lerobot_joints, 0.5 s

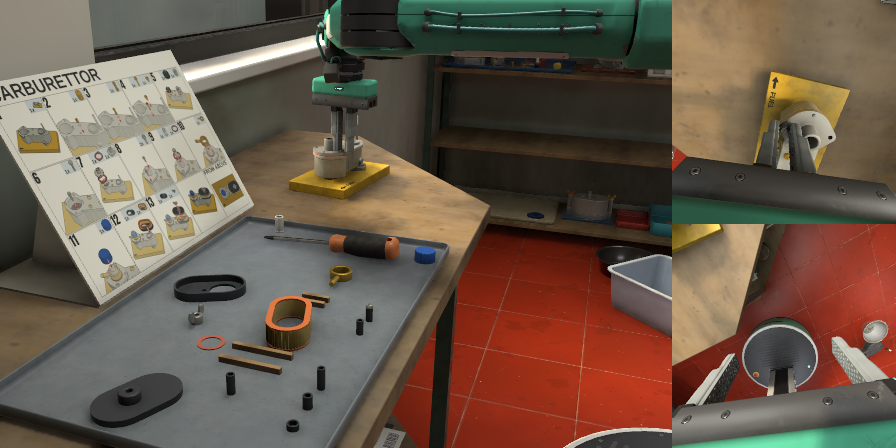R joints 102 37 -85 115 -76 97 -101, 487 -117 259, 0 0 -100, 0 -100 0, 110. L joints 90 25 -97 75 91 -83 151, 698 134 90, 0 1 -100, 98 19 1, 13. Torso joints 571. Base. Camera -62 1171 404, 56 -75 -34, -80 -60 1
{"right_j1.pos": 101.8, "right_j2.pos": 36.9, "right_j3.pos": -85.0, "right_j4.pos": 114.9, "right_j5.pos": -76.4, "right_j6.pos": 96.9, "right_j7.pos": -100.7, "right_grip.pos": 100, "left_j1.pos": 89.5, "left_j2.pos": 25.1, "left_j3.pos": -96.8, "left_j4.pos": 75.2, "left_j5.pos": 90.8, "left_j6.pos": -83.0, "left_j7.pos": 151.2, "left_grip.pos": 12, "t1.pos": 570.8, "forward.pos": 0.0, "left.pos": 0.0, "turn_left.pos": 0.0}

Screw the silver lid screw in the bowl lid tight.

{"right_j1.pos": 101.8, "right_j2.pos": 36.9, "right_j3.pos": -85.0, "right_j4.pos": 114.9, "right_j5.pos": -76.4, "right_j6.pos": 96.9, "right_j7.pos": -100.7, "right_grip.pos": 100, "left_j1.pos": 89.6, "left_j2.pos": 25.1, "left_j3.pos": -96.9, "left_j4.pos": 75.5, "left_j5.pos": 90.4, "left_j6.pos": -83.0, "left_j7.pos": 153.1, "left_grip.pos": 0, "t1.pos": 570.8, "forward.pos": -0.1, "left.pos": 0.0, "turn_left.pos": 0.0}
